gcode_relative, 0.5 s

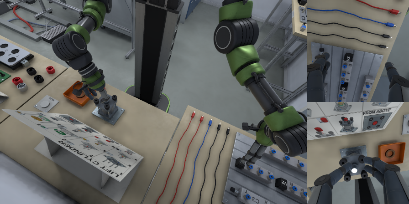R 498 -38 152, 0 -6 -100, -16 -99 6, 27, tips 0 -23 145, 12 21 146, -12 22 147. L 442 593 141, 0 0 -100, -100 0 0, 126, tips 0 75 145, 12 -74 147, -12 -74 147. Base. Camera 807 267 726, -56 -12 -82, -35 93 10

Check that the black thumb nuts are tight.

T1 G91 G1 X-1.2 Y-6.5 Z-27.0 A-0.1 B0.3 C7.4 S27.1
T2 G91 G1 X-0.3 Y0.0 Z0.1
